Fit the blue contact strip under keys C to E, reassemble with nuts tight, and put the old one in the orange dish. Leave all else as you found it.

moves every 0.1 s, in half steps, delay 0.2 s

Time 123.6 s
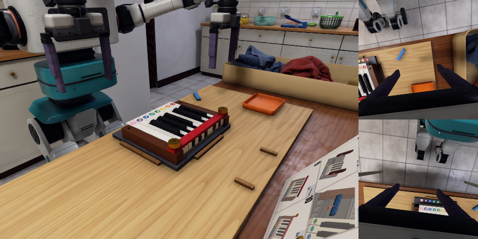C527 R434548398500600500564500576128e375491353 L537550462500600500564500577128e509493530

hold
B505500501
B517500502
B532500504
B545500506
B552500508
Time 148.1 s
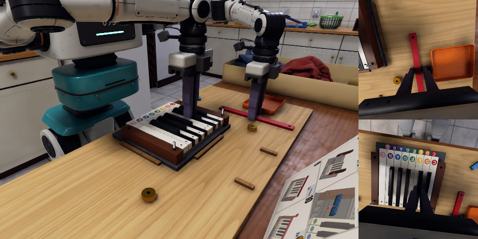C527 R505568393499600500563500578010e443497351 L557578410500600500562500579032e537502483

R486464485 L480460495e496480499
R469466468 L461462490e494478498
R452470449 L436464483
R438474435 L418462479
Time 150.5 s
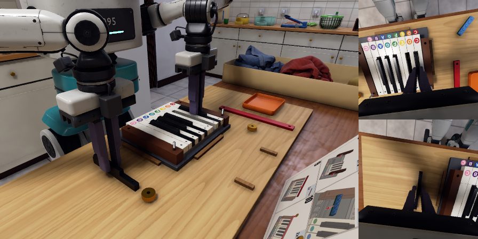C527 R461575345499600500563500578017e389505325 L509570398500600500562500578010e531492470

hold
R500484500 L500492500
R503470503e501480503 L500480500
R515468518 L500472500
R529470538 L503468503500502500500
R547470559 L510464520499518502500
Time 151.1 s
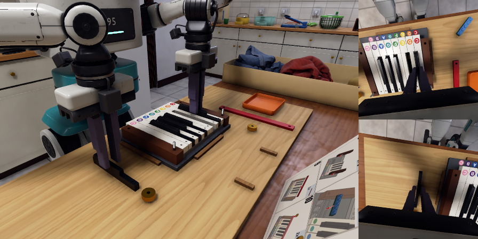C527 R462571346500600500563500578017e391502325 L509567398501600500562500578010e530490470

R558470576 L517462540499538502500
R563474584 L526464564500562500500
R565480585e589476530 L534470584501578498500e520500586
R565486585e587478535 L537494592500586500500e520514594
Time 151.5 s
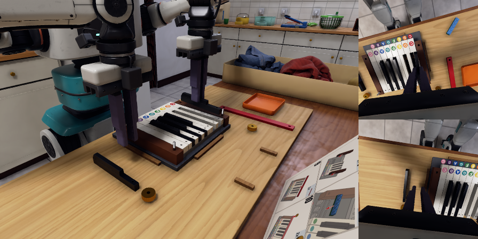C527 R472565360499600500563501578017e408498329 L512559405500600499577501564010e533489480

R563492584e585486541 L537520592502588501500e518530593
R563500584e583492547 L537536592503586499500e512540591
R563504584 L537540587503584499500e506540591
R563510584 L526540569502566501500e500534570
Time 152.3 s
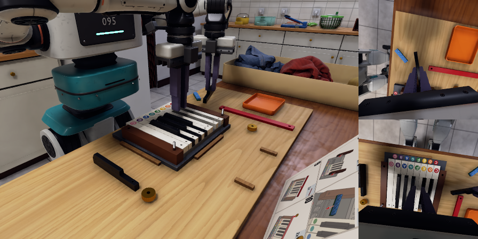C527 R500565397498600500563501578017e443495351 L525568438500600499592500461010e537501513

R503528503 L500524500500500500507
R500522500
R500514500501500498492 L500502500
R500506500
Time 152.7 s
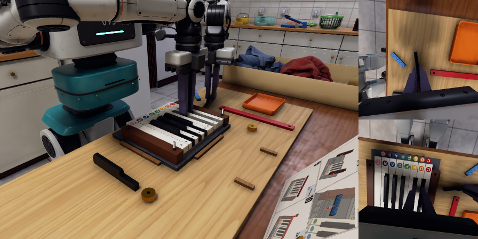C527 R502570400499600500563500578017e445498352 L525575438500600500592500460010e537504513

hold
hold
hold
hold
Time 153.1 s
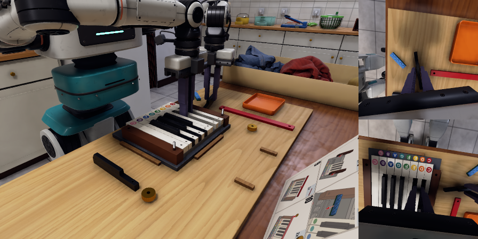C527 R502572400500600501563500578012e445499352 L525576438500600500592500460017e537504513

R500492500500500500496
R500482500 L500498500
R501474498 L500484500
R499470496500502500500 L497470497
R499466478498514499500 L482466485500504500500
R499468455500530500500 L463470472500508500540
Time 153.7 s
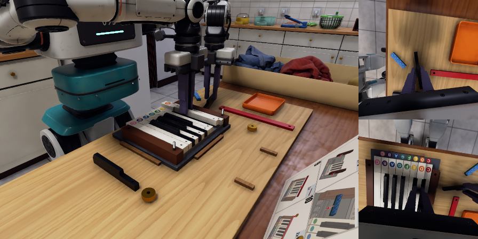C527 R502568400500600501563500578012e444496352 L525573438500600500592500460017e537503513

R498472429500548500500 L442474454500512500540e503472439
R497478408499562502500 L425476441502516501540e501468420
R497486401499568502500 L418482437502518501540e497476408
R498494399500568500500 L418490437500518500540e491484406
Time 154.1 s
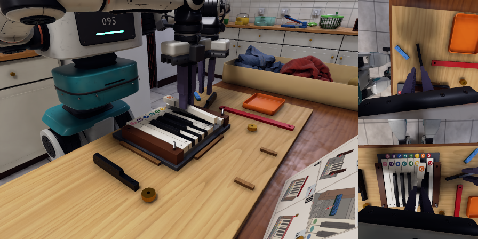C527 R502562390500600500578500562012e439494348 L517567432500600499589500455017e538499505

R498496399498568499500 L418498437497518501540e484486407
R498498399498568499500 L422506440499516502540
R497500401498568499500 L443512456500512500531
R497506401498568499500 L467516473497508501500
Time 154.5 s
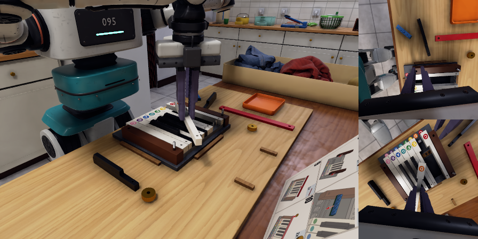C527 R501559365500600501600500507012e430493340 L497565416500600500581500442038e534494478

R499524402498568499500e484512486 L487524489
R500544404500566500500e490520488 L496532499
R499550425500550500500e494520492 L500530500500500500500
R499546451498532499500 L500520500500500500485
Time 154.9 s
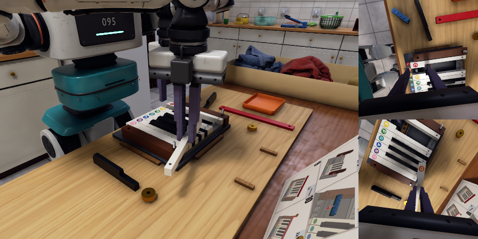C527 R501562346500600500592500462012e426495338 L491568411500600500578500438057e533495473

R499542478498516499500
R499544496 L502502501
R500536500
R500524500500500500510 L500500500
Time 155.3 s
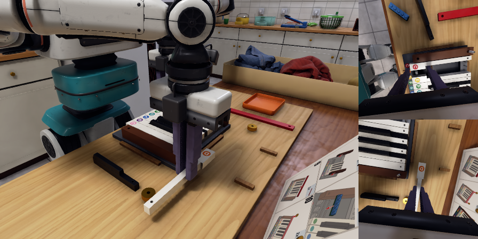C527 R501573334500600501578500437012e426501336 L491573411500600500579500438059e534498473

R502510501500500500504
hold
L500500500500500500494
hold
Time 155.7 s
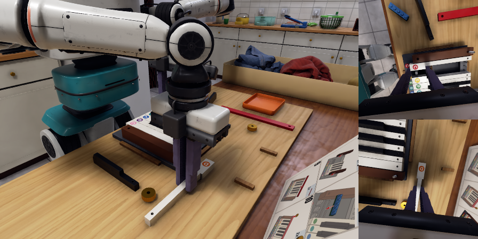C527 R501578334500600501578500437012e426502336 L491573411500600500579500438049e534498473

hold
hold
hold
R500490500 L500488500
R500478500 L500474500
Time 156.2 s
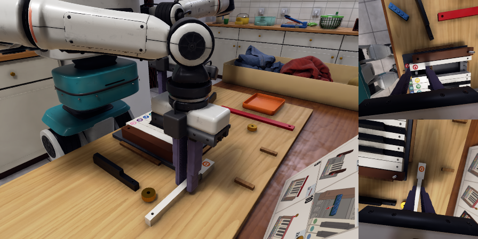C527 R501578334500600500578500438016e426502336 L491573411500600500579500438049e534498473

R500470500 L500462500
R499464504500500500540 L504456499
R496444524500500500540 L523446500
R493430550500500500540 L545442499e499474525
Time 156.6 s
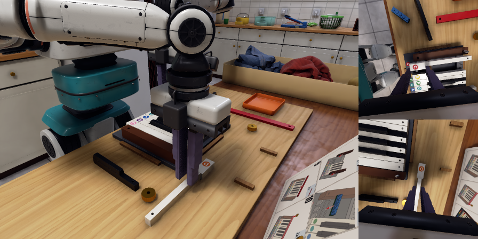C527 R501572334500600501578500438016e426499336 L491566411500600499579500438049e533494474

R488442583500500500538 L573468496
R482468604 L593500495
R481488612 L603522496
R482498617 L604530495
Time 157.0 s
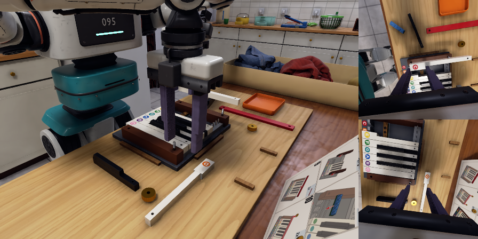C527 R498560351500600500578500437056e424492337 L506559411499600500578501438049e535493480

R481504619e519480519 L604536495e510522519
R482508617 L599540495e507520511
R481510614 L577542498
R481514614 L550542497
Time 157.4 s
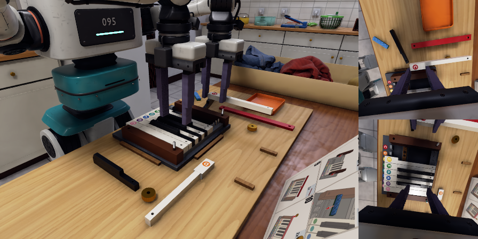C527 R494560374500600500578500437058e426489340 L526565410499600500578501438049e537498484

R482518617 L524544498
R482522610 L507544498
R486522580 L500536500
R492522546 L498524499500500500510
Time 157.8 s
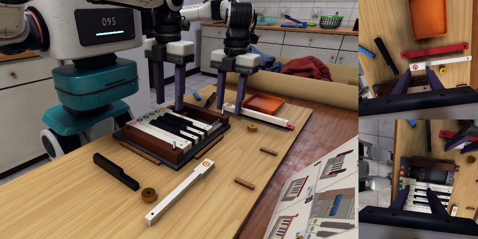C527 R490564399500600500578500437058e434486347 L536575410500600500578500438049e538503485

R497528520 L498512499500500500509
R500532506
R500528500
R501518498500500500485
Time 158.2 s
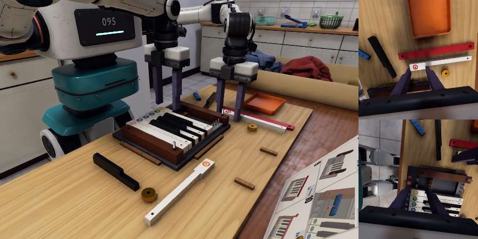C527 R488570408500600500578500437058e440487352 L535579409500600500578500438051e538506484

R500508500
R500502500
hold
hold
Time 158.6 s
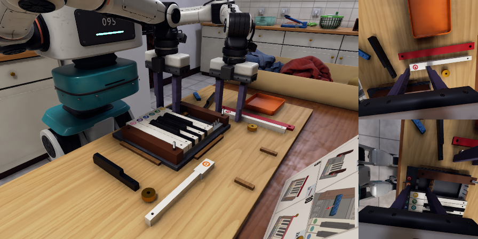C527 R488573408500600500578500437050e441489352 L535579409500600500578500438058e538506484

hold
R500492500
R500482500 L500498500
R500472500 L500488500
R497468497e489478500 L500476500
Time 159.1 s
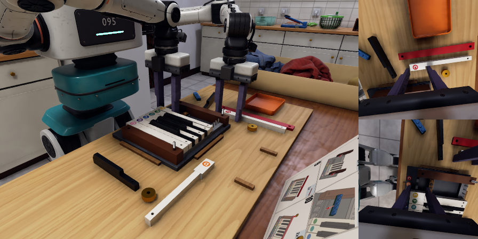C527 R488571408500600501578500437049e441489352 L535579409500600500578500438058e538506484

R487462483 L500466500
R472458467 L496460499500500500466
R456466444 L480462497
R443478429 L460468492e494476492
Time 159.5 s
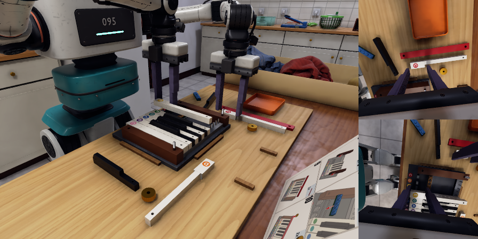C527 R486564406500600500578500437049e438485351 L535573409500600500578500438058e538504485

R436484422 L436472488e492474482
R436488422 L419474488
R436494422 L411486487
R437502420e407514463 L412498485
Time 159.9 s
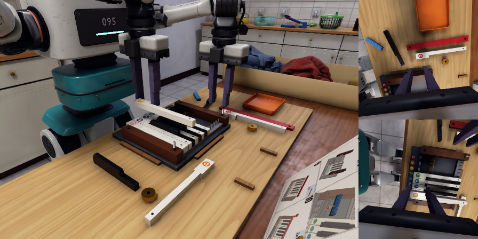C527 R472559388501600501578500437049e417485337 L522566407500600500578500438024e536498481

R439520421e408522467 L412510485
R441534426e413534471 L416518487
R453536443e433532480 L438524490
R469530461 L464526494
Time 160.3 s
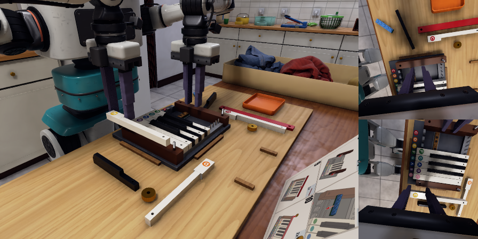C527 R458563371500600501578500437049e396490329 L503567404500600500579500438024e533497473

R487516483 L484530497
L496534501
R500500500 L499528502
L500518500
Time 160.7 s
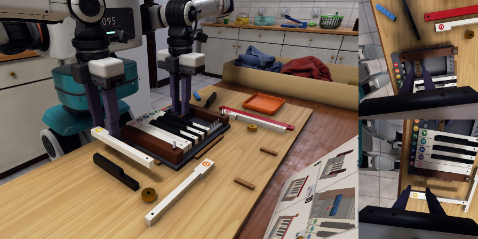C527 R454567366500600501578501437049e390494327 L498574403500600500579500438024e533500469

L500508500
hold
L502500501500500500486
hold
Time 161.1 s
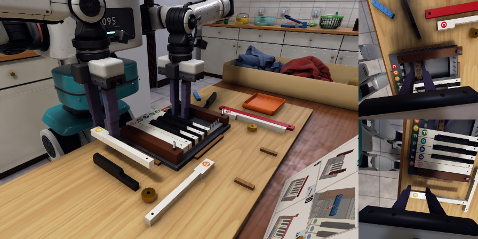C527 R454567366500600501578500437049e390494327 L498576403500600500578500438024e533501469

hold
hold
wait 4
L500486500
L500470500
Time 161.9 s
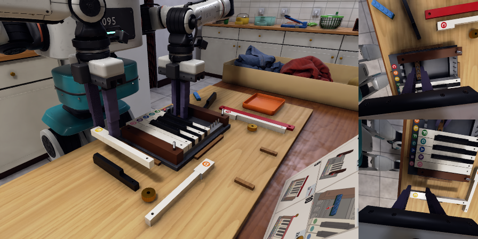C527 R454567366500600501578500437049e390493327 L498576403500600500578500438015e533501469

L500458500
L502456501
L518464515e503478522
L538476531e512488545
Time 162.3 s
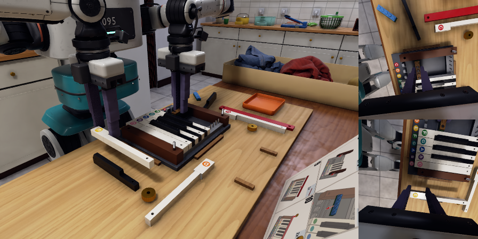C527 R454567366500600501578500437049e390493327 L498569403500600500578500438015e533499470

L558484551e518496568
L575490565
L583496570
L585502571
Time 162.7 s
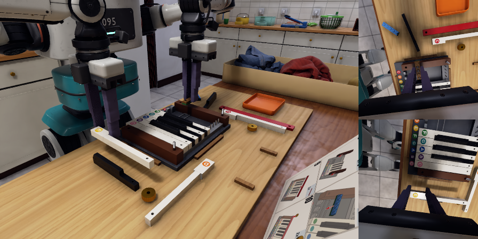C527 R454567366500600501578500437049e390494327 L510564414500600499578500438015e536496485

L583508570
L581512569e500514578
L583518570e495514579
L580522567e493518568
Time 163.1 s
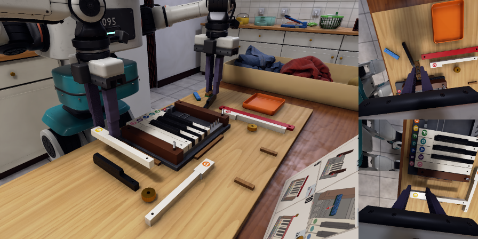C527 R454567366500600501578500437049e390494327 L526565427499600499578500438015e538500500

L561526554e493516550
L541530534
L520536516
L505544504
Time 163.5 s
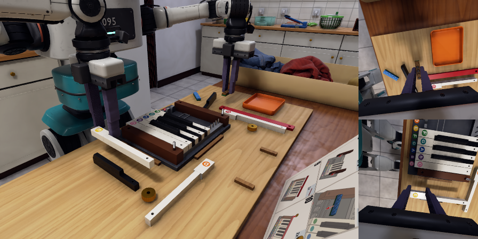C527 R454567366500600501578500437049e390494327 L542570441499600500578500438015e536503515

L500538500
L501524498500500500510
L498510499500500500509
hold
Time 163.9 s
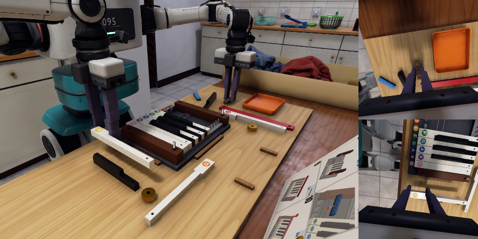C527 R454567366500600501578500437049e390494327 L543579442500600500578501438015e537507516

hold
hold
hold
hold
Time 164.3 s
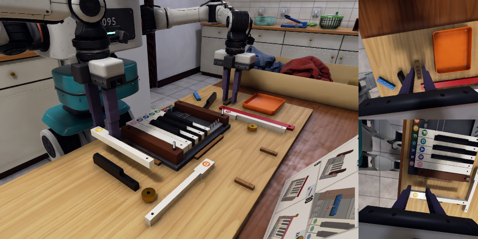C527 R454567366500600501578500437049e390494327 L543579442500600500578500438024e537507516

hold
L500488500
L500476500
L500464500
L497462501500498500508
L482470508500484500500
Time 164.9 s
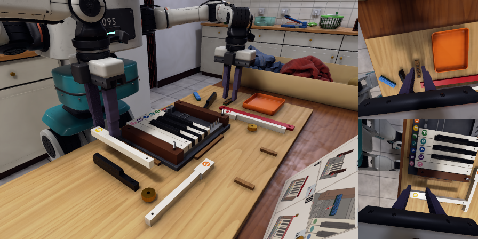C527 R454567366500600501578500437049e390494327 L543574442500600500578500438024e536506517

L462478518500468500500
L438486531500448500500
L420494539500432500500e486490540
L411500541500426500500
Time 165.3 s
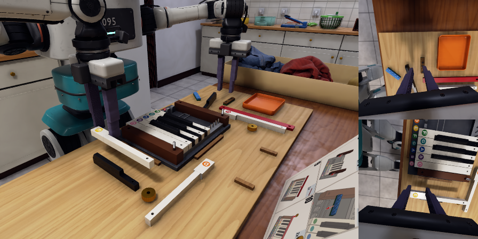C527 R454567366500600501578501437049e390494327 L535569446500600500591500459032e535504521

L413506541501430503500
L434510531501446503500
L457512521501464503500
L478510509501480503500
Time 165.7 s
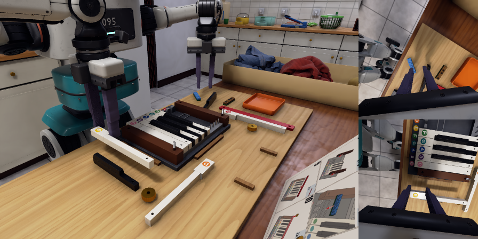C527 R454567366500600501578501437049e390494327 L519570453501600500600499504032e533504527

hold
hold
hold
hold
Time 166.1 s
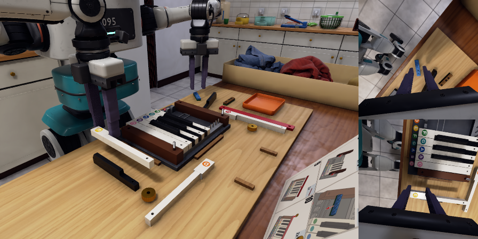C527 R454567366500600501578500437049e390494327 L515571455500600500599500516032e532504528

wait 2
L497504497
L496512494
L498526495
L499536497
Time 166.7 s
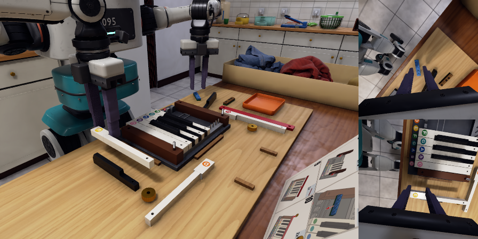C527 R454567366500600500578500437049e390494327 L514571455500600500599500516032e532504528

L500532500
L500520500498500499500
L500510500
hold
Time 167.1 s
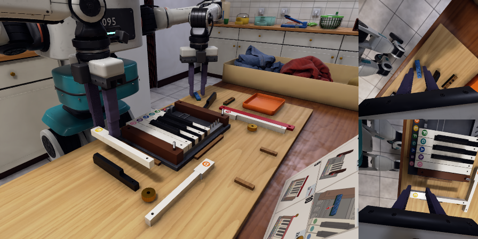C527 R454567366500600501578500437049e390494327 L514578454500600500599500516032e533507527

hold
L500498500500500500478
hold
L500500500
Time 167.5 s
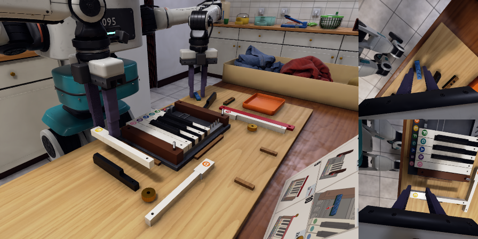C527 R454567366500600501578500437049e390494327 L514579454500600500599500516032e533507527

hold
hold
hold
L500486500
L500472500
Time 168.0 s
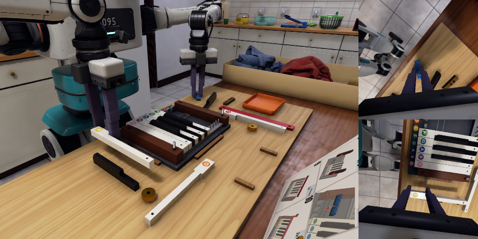C527 R454567366500600501578500437049e390494327 L514579454500600500599500516015e533507527

L500462500
L499456497e498476499
L494462481502508501500
L487472459502520501500
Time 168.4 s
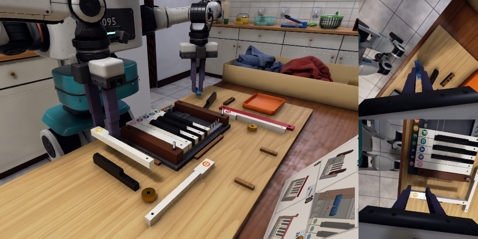C527 R454567366500600501578500437049e390494327 L514572454500600499599500516015e533505527

L479476433500532500500
L473478414498540499500
L469482408500544500500
L470486406499544502500e503480395
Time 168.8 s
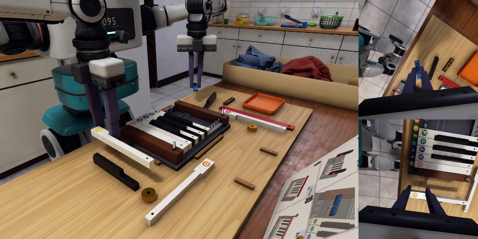C527 R454567366500600500578500437049e390494327 L510565440500600500600500494015e537498510

L470492406497544501500e497486401
L470500406498544499500e492492404
L470506406498544499500
L472512411498542499500
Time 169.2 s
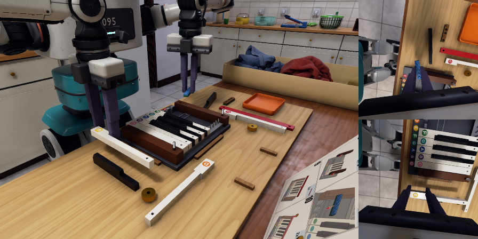C527 R454567366500600500578500437049e390494327 L503564419500600501592501460015e536495486

L480518431497532501500
L486522455497520501500
L495514479496510499500
hold
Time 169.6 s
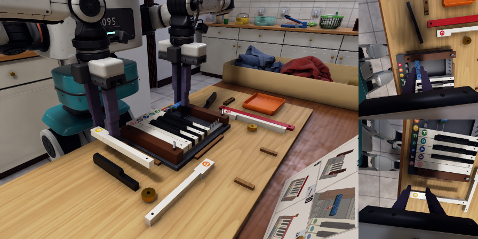C527 R454567366500600500578500437049e390494327 L498567404499600501579501439015e533498470

L502500501
hold
hold
L500500500
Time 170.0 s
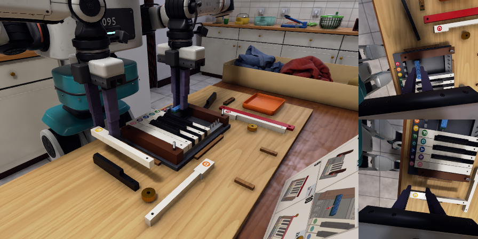C527 R454567366500600501578500437049e390494327 L498568403500600499578500438015e533498470

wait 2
L500506500514500507500
L500512500525500513500
L500524500517500510500
L500532500
L500528500
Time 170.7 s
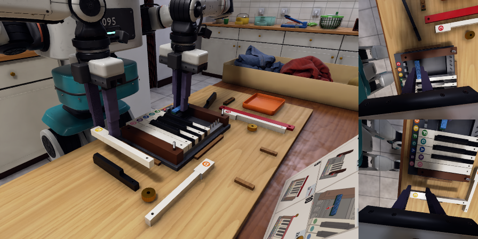C527 R454567366500600500578500437049e390494327 L498570403494599511578512439015e531501465

L500518500
L501508498
L501504496498500499500e498492499
L501506498487500493500
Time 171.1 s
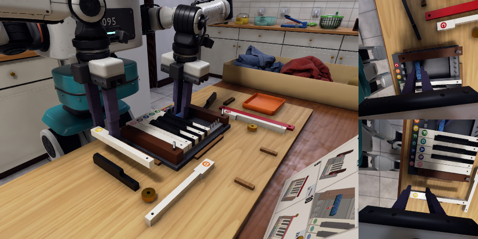C527 R454567366500600501578500437049e390494327 L498575403493599511578512439015e532504465

L500506500477500487500
L500504500483500490500
L500502500
hold
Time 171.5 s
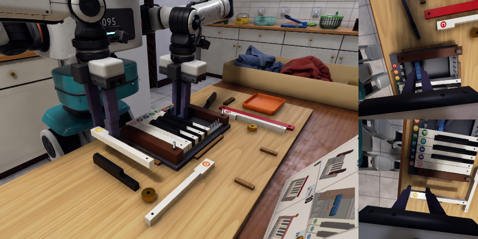C527 R454567366500600501578500437049e390494327 L498576403499600502578502438015e533502468

hold
L500502500500500500511
hold
hold
